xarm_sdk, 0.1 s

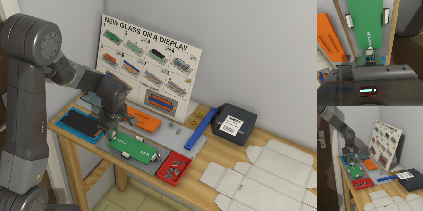R 418 -217 39, 13 8 -99, -83 55 -7, 23. Camera -493 -339 1051, 72 -3 -69, -2 -100 2
arm.set_servo_cartesian([417.8, -217.0, 39.4, -176.2, 7.6, -123.0])
arm.set_gripper_position(177)

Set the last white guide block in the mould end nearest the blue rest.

arm.set_servo_cartesian([417.1, -216.8, 34.9, -176.2, 7.6, -123.0])
arm.set_gripper_position(0)
